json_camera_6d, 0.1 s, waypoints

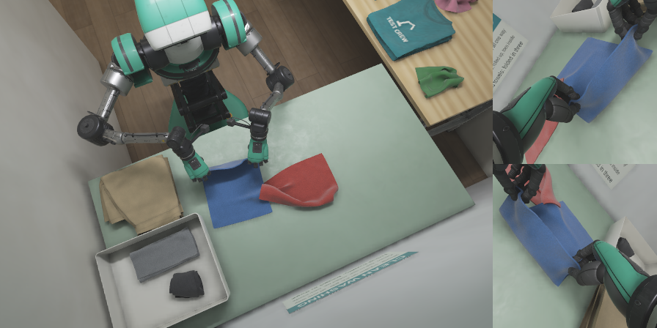R -169 29 1166, -2 22 97, 58 80 -17, 0, tips 19 46 122, 24 59 127, 4 51 124, -12 48 122, -27 51 109. L 28 -22 1176, 2 21 98, 8 -97 21, 0, tips 17 -47 121, 25 -56 126, 4 -53 125, -13 -48 121, -28 -50 109. Base. Camera 1206, -2 -29 -96
{"right": {"position": [-0.169, 0.029, 1.166], "rotation": [0.815, -0.560, 0.149, 0.579, 0.798, -0.168], "gripper": 0.000, "thumb": [0.019, 0.046, 0.122], "index": [0.024, 0.059, 0.127], "middle": [0.004, 0.051, 0.124], "ring": [-0.012, 0.048, 0.122], "little": [-0.027, 0.051, 0.109]}, "left": {"position": [0.028, -0.022, 1.176], "rotation": [-0.997, -0.071, 0.035, 0.076, -0.974, 0.212], "gripper": 0.000, "thumb": [0.017, -0.047, 0.121], "index": [0.025, -0.056, 0.126], "middle": [0.004, -0.053, 0.125], "ring": [-0.013, -0.048, 0.121], "little": [-0.028, -0.050, 0.109]}, "base": [0.000, 0.000, 0.000]}

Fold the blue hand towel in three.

{"right": {"position": [-0.164, 0.050, 1.174], "rotation": [0.816, -0.558, 0.151, 0.578, 0.797, -0.174], "gripper": 0.000, "thumb": [0.019, 0.072, 0.107], "index": [0.020, 0.037, 0.117], "middle": [0.005, 0.045, 0.120], "ring": [-0.012, 0.049, 0.122], "little": [-0.027, 0.053, 0.109]}, "left": {"position": [0.034, -0.002, 1.184], "rotation": [-0.997, -0.069, 0.042, 0.076, -0.977, 0.201], "gripper": 0.000, "thumb": [0.020, -0.071, 0.108], "index": [0.019, -0.034, 0.116], "middle": [0.005, -0.044, 0.120], "ring": [-0.013, -0.049, 0.121], "little": [-0.028, -0.051, 0.109]}, "base": [-0.001, 0.000, 0.000]}
